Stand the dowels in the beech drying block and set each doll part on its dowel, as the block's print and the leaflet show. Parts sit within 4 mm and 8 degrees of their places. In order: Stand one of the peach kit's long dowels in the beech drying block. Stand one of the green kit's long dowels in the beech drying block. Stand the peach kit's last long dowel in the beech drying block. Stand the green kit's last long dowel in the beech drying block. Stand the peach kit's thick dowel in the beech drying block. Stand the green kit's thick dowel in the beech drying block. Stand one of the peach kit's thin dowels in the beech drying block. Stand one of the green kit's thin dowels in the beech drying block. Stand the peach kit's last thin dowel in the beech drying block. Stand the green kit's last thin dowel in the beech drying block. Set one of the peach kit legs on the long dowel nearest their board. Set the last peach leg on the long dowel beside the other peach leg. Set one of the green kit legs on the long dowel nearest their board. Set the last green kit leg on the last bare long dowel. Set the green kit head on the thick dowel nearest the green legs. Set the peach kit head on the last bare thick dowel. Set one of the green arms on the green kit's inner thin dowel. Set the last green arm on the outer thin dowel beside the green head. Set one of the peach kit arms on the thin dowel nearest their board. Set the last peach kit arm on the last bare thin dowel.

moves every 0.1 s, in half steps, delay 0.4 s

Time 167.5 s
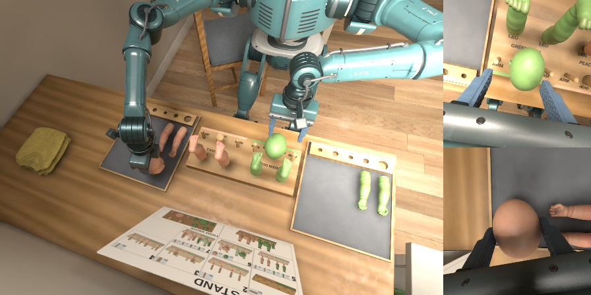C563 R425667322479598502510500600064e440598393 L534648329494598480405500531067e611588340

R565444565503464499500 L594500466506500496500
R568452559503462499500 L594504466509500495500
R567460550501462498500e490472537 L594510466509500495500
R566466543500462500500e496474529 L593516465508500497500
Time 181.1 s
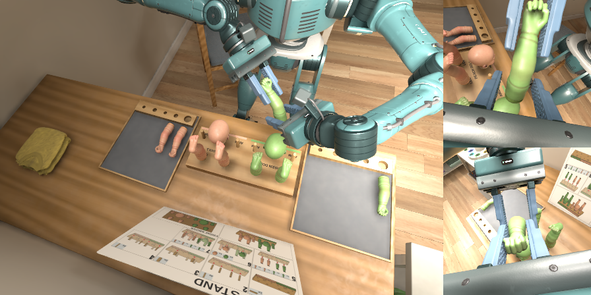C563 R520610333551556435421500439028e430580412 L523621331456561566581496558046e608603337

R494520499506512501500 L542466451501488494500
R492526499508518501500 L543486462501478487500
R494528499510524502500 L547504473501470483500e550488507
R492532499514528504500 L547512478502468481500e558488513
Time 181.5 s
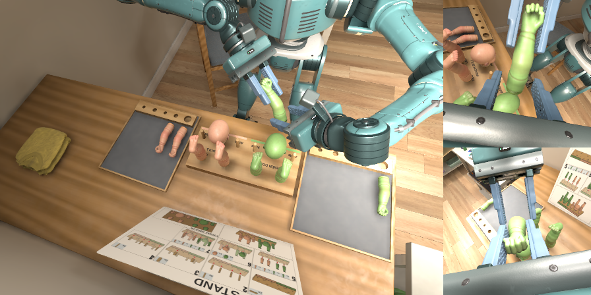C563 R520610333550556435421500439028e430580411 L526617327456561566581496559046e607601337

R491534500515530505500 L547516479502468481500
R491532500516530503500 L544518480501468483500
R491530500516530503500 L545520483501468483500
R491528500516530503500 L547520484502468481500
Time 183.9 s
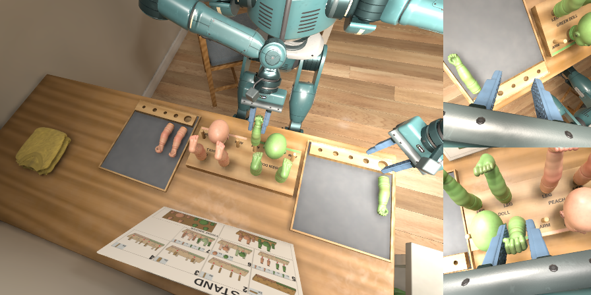C563 R512648335483588456406499533028e456577388 L585640305466594506447476581046e653599358

L545540494502468481500
L544542496502468481500
L541544497501470483500
L537544497502472486500
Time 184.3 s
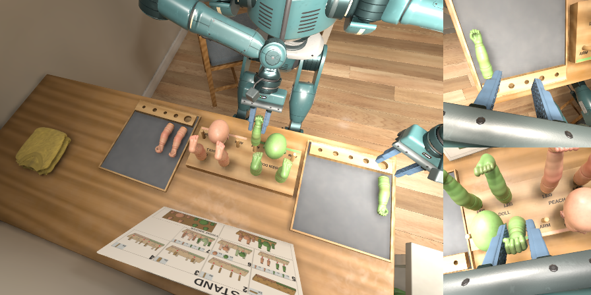C563 R512648335483588456406499533028e456577388 L596649303480598500424484563046e655599361

L526540496500478489500
L514536498501488492500
L507526499500494496500
L503512499
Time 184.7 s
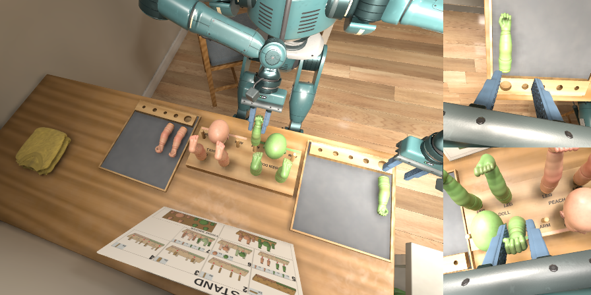C563 R512648335483588455406499533028e456577388 L606658302493600499410495543046e656601361

hold
hold
hold
L500500500
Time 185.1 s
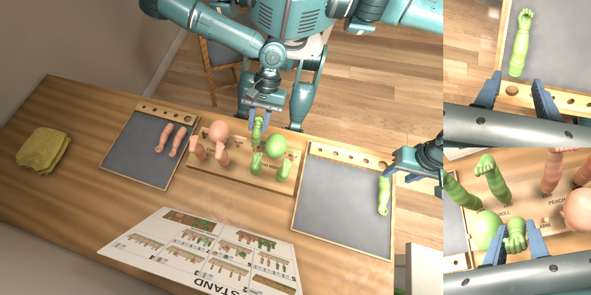C563 R512648335483588455406499533028e456577388 L610666301500600499405500532046e656602361

R500504500
R500510500
R499512502
R499512502
R500512500
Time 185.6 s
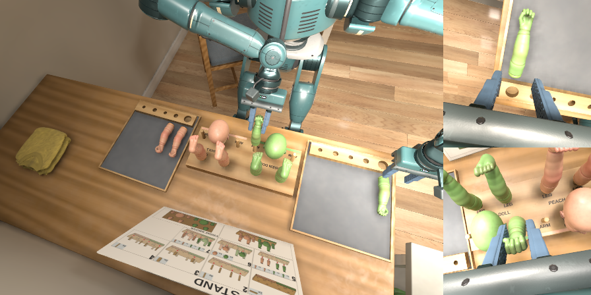C563 R512648335483588455406499533028e456577388 L610666301500600498405500532046e656603361

R500512500
R500510500
R500510500502500501500
R501512498
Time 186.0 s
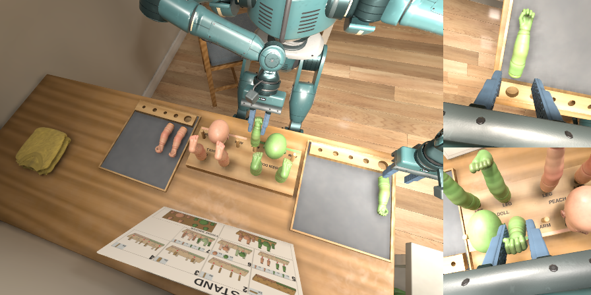C563 R512650335483588455406499533028e456579388 L610666301500600499405500532046e656603361

R499512497503500499500
R499510497
R499510497503500499500
R499512497503500499500
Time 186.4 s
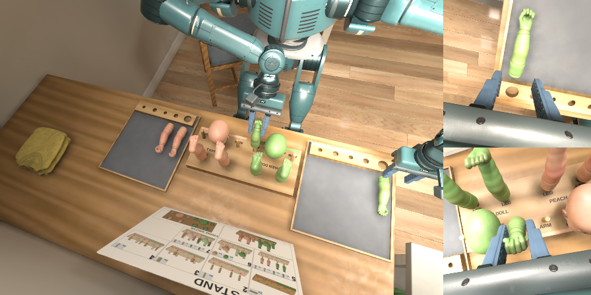C563 R512653335483588456406498533028e456580387 L610666301500600499405500532046e656603361

R499512497503500499500
R499510497
R501510498
R500512500
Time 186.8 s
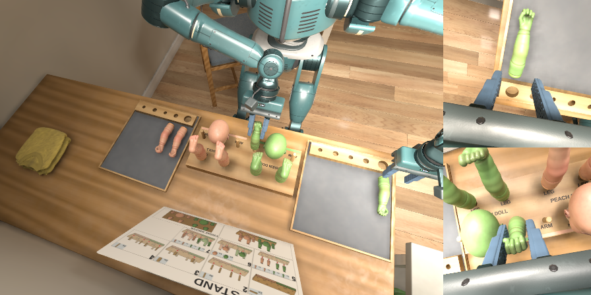C563 R512655334484589458406499533028e456581386 L610666301500600499405500532046e656603361

R500512500
R501510503
R503508503497500501500
R502508505495500502500e505496498
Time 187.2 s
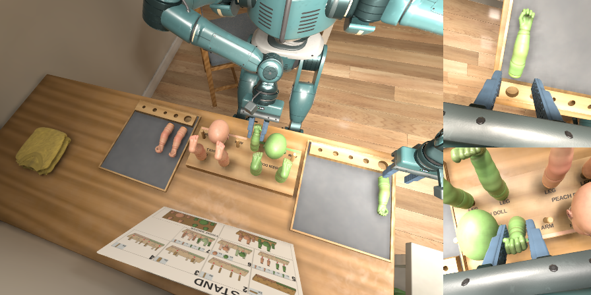C563 R511658334484590459406499533028e456583386 L610666301500600499405500532046e656603361

R502508505e503496499
Re500498500
hold
hold
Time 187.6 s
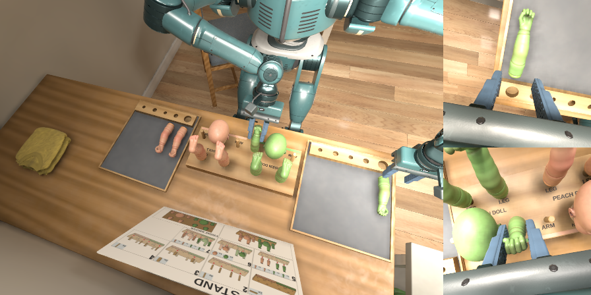C563 R512660334484589457406499533028e457584385 L610666301500600499405500532046e656603361

R500500500500500500512
hold
hold
hold
hold
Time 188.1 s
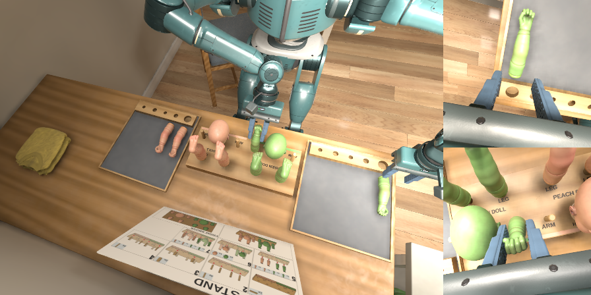C563 R512661335483588457406499533028e457584385 L610666301500600499405500532046e656602361

hold
R501486507 L500516500500500500506
R504470515 L500532500
R508456521 L500548500
R508450526 L501554498
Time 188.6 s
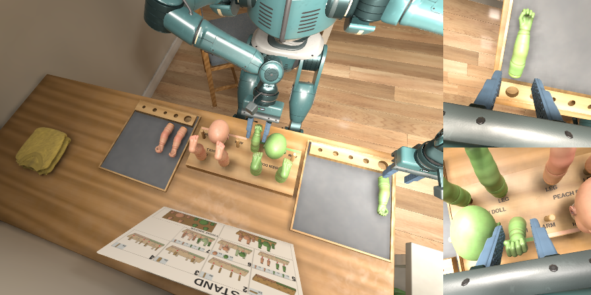C563 R512661335483588456406499533040e457584385 L610666301500600499405500532046e656602361

R510454522 L501554498
R508466517 L500546500
R502482510 L500532500500498500500
L500522500e494500495
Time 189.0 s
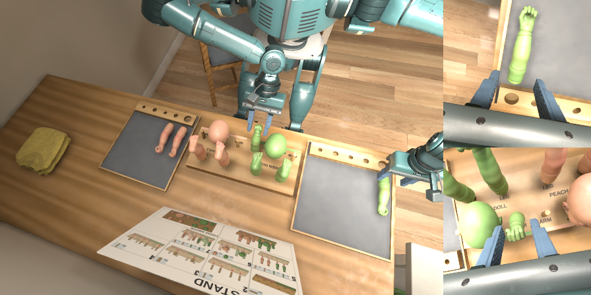C563 R513655338483588456406499533040e457580387 L610672301500600499405500532052e656604360

R500500500 L500512500
hold
hold
hold
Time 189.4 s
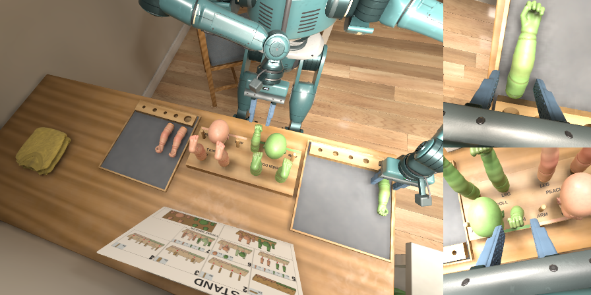C563 R514647342483588456406499533040e456576389 L610682301500600499405500531052e654607359

L500500500500500500460
L500500500500500500460
L500500500500500500460
L500500500500500500460
hold
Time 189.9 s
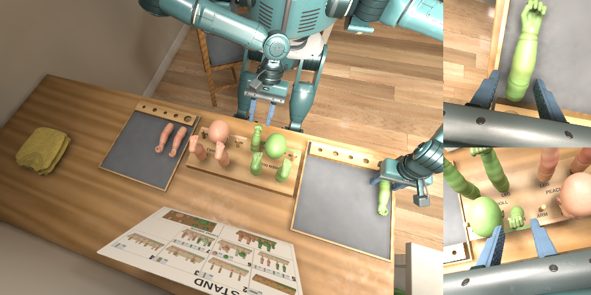C563 R514647341483588456406499533040e456576389 L610683301500600499405500531052e654607358

hold
hold
hold
R508490497498494499511 L500482500
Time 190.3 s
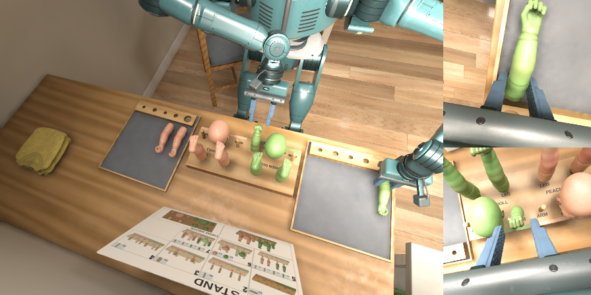C563 R514647341483588456406499533040e456576389 L610683301500600499405500531029e654607358

R519482493494486499500 L499464502500502500500
R526476492492478499500 L495452502500506504500
R528474491491474500500 L488452501499512508500
R527472488489472500500 L480456504498522514500
R529472489489468500500 L473462506496528518500
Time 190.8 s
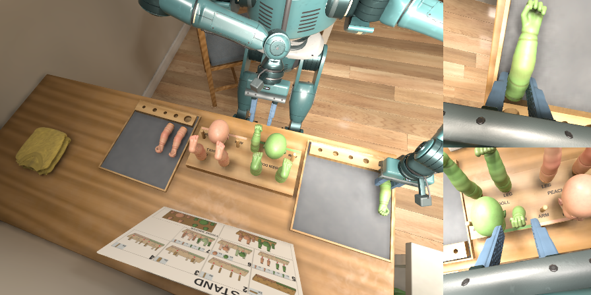C563 R516646341485588455405499530046e456576389 L610681301500600499405500531028e654606359

R526474490489466500500 L473470507495530520500
R527476493487466499500 L470474508495532520500
R528476491487468499500 L468476508497532521500
R526476492489468500500 L470478508498530519500
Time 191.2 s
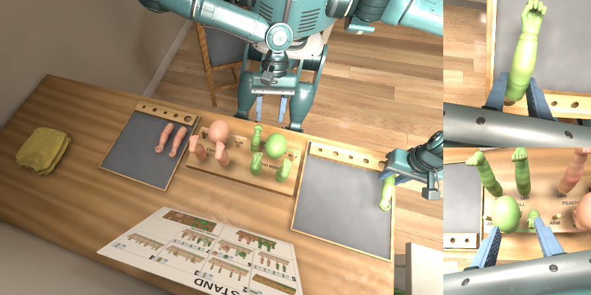C563 R522640339495584447401501511051e456574390 L607671302492600498410493543028e657604361

R526476492490468498500e486498511 L470482508497530521500
R527476493488468497500 L469482510495530520500
R527474493487468499500 L470482508495530520500e498498499
R527474493489466500500 L467482509497530521500e498492499
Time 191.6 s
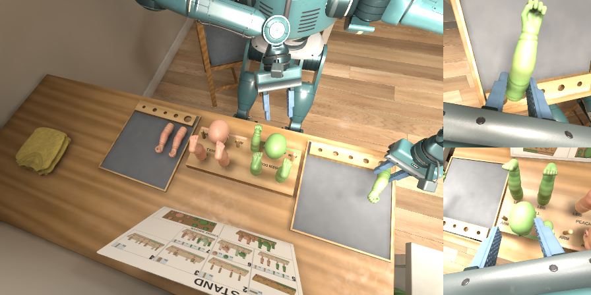C563 R528635337509580440401501486051e453574392 L600665303477597499424483563028e659605363

R527474493489466500500 L469484510497530521500e497498497
R527474493487468499500 L469484510495530520500
R529474493490472498500 L469484510495530520500
R527474494492476499500 L469484510496530518500
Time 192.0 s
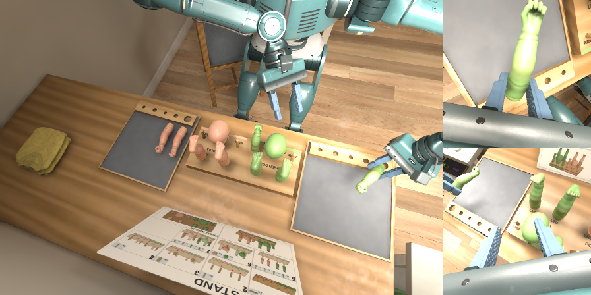C563 R533629335525574438408500462051e451574393 L594661305463593503444475579028e659605364

R524478495494480499500 L468486512498532519500
R520482496494486499500 L470486513497532521500
R512490497496492498500 L468486512495530520500
L468484512495530520500
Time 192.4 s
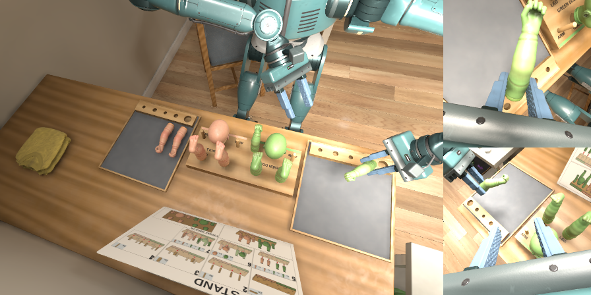C563 R539624334540569440418496442051e449575394 L587658308451587510468471590028e658605363

R498500499 L467484514497530521500
L470486513497530521500
L470486513496530518500
L467486514496530518500
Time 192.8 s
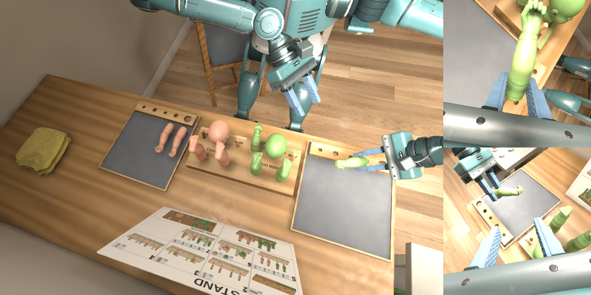C563 R543621333545567441424495435051e449576394 L580655310443579521494471595028e656606360

L467486514497530521500
L467486514497530521500e475502478
L467484514495530520500
L467484514495530520500
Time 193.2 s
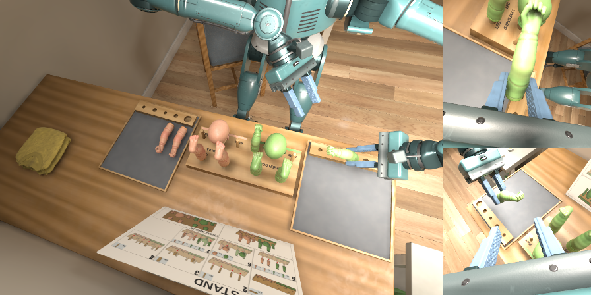C563 R543621333545567441424495435051e449576394 L573652313438571533520474595028e652608357

L467484516496530518500
L467484516496530518500
L464482517497530521500
L462482516497530521500
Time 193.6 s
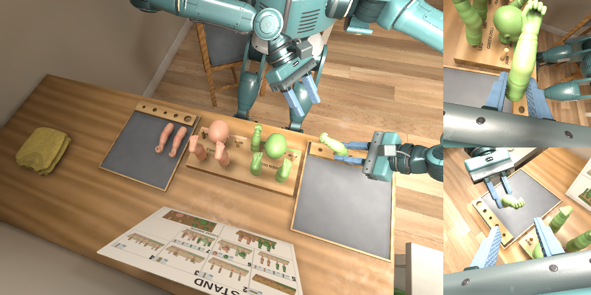C563 R543621333545567441424495435051e449576394 L566648316437563545545482588028e647609352

L465482515497528516500
L468482512498524514500
L474486510499518513500e473496488
L479488508499512508500
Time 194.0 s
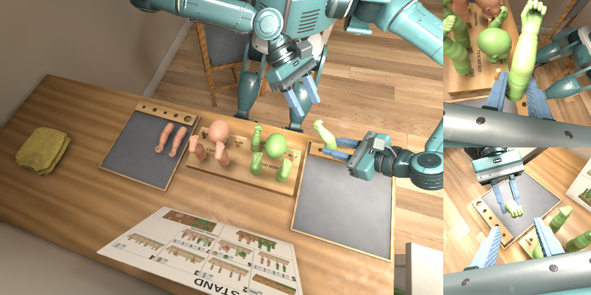C563 R543621333545567441424495435051e449576394 L558645320440555558566492575028e640611347

L489492506498508504500
hold
hold
L500500500
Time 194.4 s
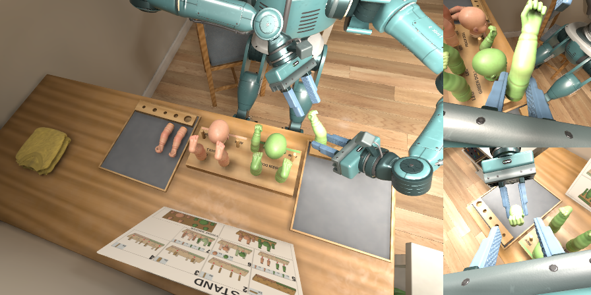C563 R543621333545567441424495435051e449576394 L552642322445550566577500564028e632612343

hold
R505508494
R513518486
R518526480
R520528476499498502500
R520526476
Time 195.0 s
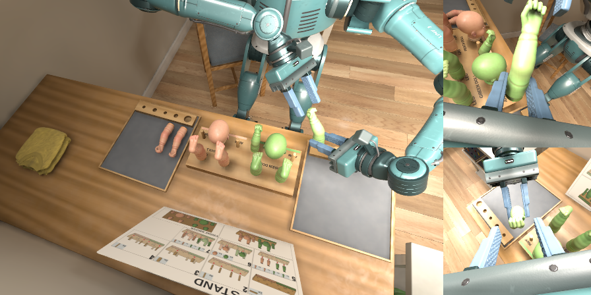C563 R543621333545567441424495435051e449576394 L551641323446550568579502561028e630611343

R516524479
R512518483
R509512491
R504506495
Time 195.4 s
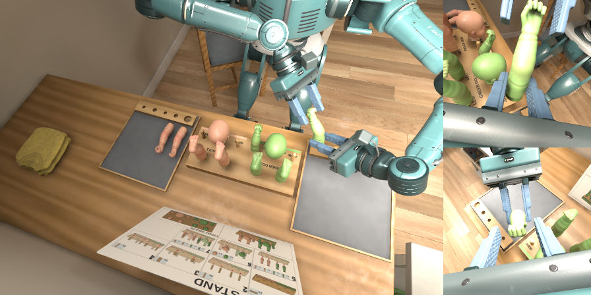C563 R546626329545567441424494435051e453578390 L551641323446550568579502561028e630611343

hold
hold
hold
R500498500498500499460
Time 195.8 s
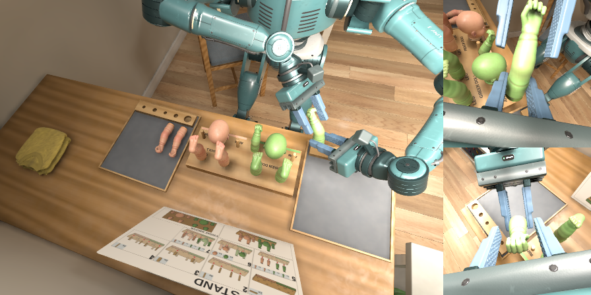C563 R549630325545567442425494435051e456581387 L551641323446550568579502561028e630611343

R500498500498500499460
R500500500500500500460
R500500500502500501463
hold
hold
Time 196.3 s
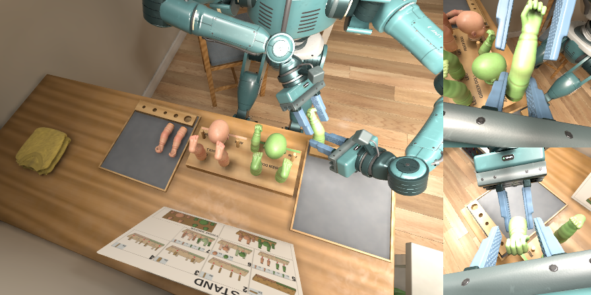C563 R549630325545567441425494435046e456581386 L551641323446550568579502561028e630611343

hold
hold
L500500500500500500518
hold
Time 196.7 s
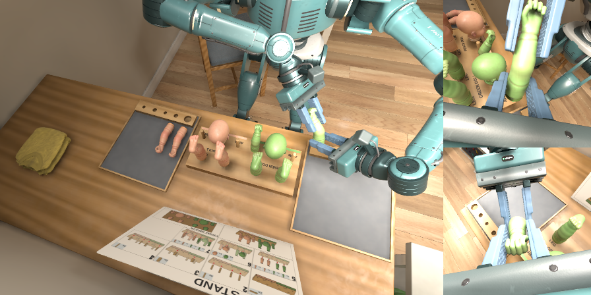C563 R549630325545567441425494435028e456581386 L551641323446550568579502561028e630611343

hold
hold
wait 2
L505494494
L515486482
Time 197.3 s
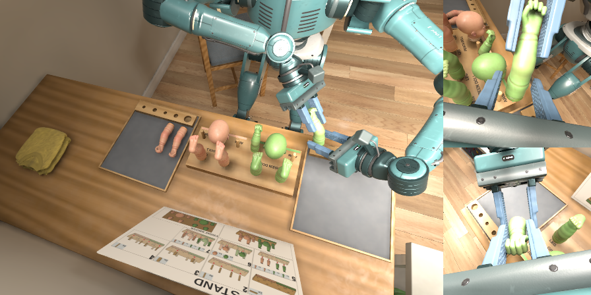C563 R549630325545567442425494435028e457581386 L551641323446550568579502561044e630611343

R498502499500504500500 L522478470
R496506498503508499500 L527474464
R496508498504512500500 L526476468
R495510498506518501500 L520482476
R495512498508524501500 L513488486
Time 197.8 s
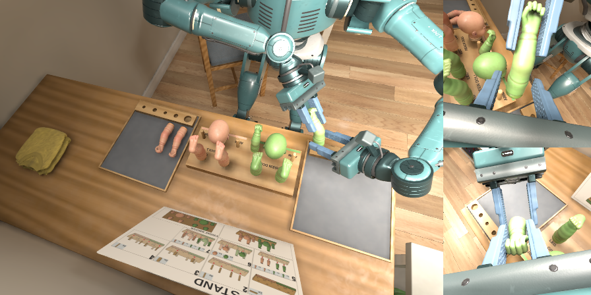C563 R549630325545567442425494435028e457581386 L552640322446550568579502561046e630611342

R493512497511528500500 L505496494
R492512499511532500500
R492512499511534500500e532486492
R494512499511532500500e534486493
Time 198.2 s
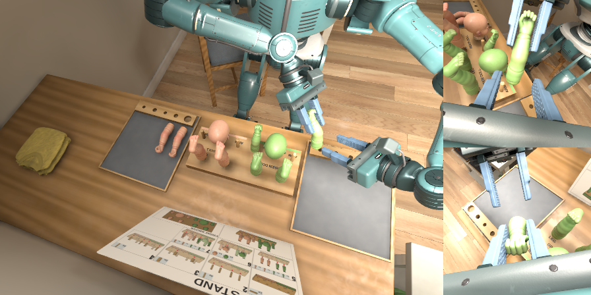C563 R548631324540569440419496442028e458581386 L558634315446550568579502561046e627609341

R494512499513532501500
R492512499513532501500
R494512499511532500500
R493512501511532500500
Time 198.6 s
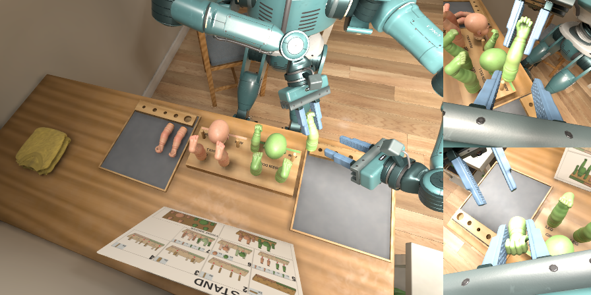C563 R547634324525574438408500462028e464579384 L558634314446550568579502561046e627609341

R493512501511532500500
R493514501511532500500
R493516501511532500500
R495516502511532500500
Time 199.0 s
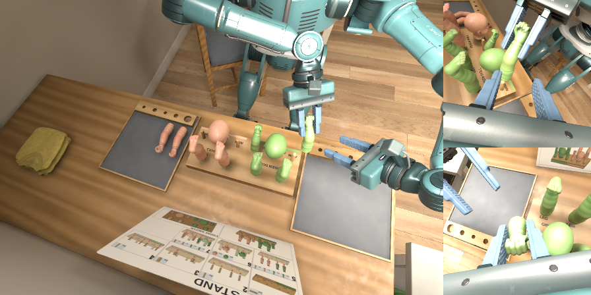C563 R545637324510579440401502485028e471577382 L558634314446550568579502561046e627609341

R495518502511532500500
R495522502510528502500
R497524501508520501500
R497524501504512500500
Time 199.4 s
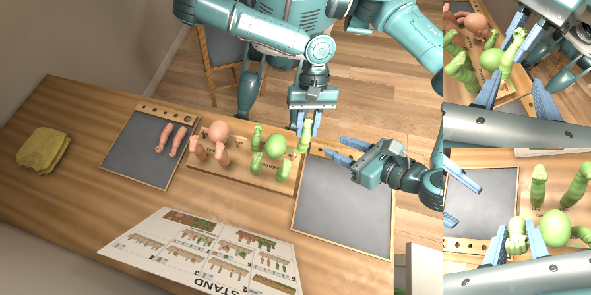C563 R544640324496584446401502510028e478578380 L558634314446550568579502561046e627609341

R497522501
R500516500500502500500
hold
R500502500
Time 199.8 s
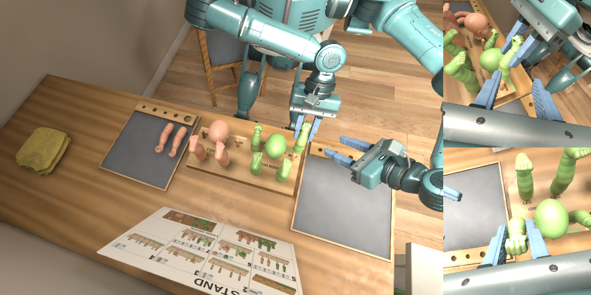C563 R543644324485588454405500530028e484580378 L558634314446550568579502561046e627609341

hold
hold
R500502500
R501506498502498501500
